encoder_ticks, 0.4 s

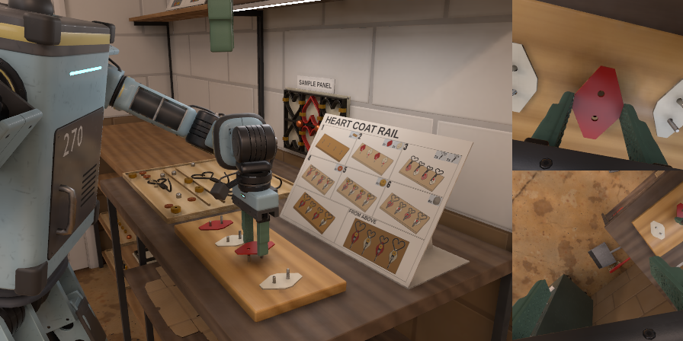R joints 147 57 -101 98 -60 113 -135, 380 -336 458, 0 0 -100, 0 100 0, 110. L joints 72 7 -74 89 60 -100 101, 418 -21 60, 0 1 -100, -44 90 1, 52. Torso joints 502. Base. Camera 398 -835 457, 3 96 -29, 100 -4 -2
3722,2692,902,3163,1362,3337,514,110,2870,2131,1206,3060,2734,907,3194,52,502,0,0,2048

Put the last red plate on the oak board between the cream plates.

3722,2692,902,3163,1362,3337,514,110,2867,2130,1204,3056,2731,911,3192,41,502,0,0,2048
